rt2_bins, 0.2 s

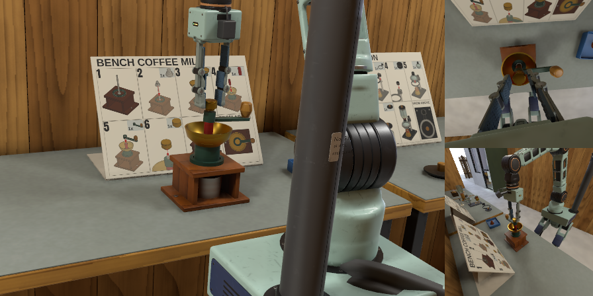R 511 -40 230, 0 0 -100, 16 -99 0, 39. Base. Camera -557 526 506, 83 -47 -31, -47 -88 7

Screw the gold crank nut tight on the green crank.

0 128 128 128 128 128 213 183 128 128 128
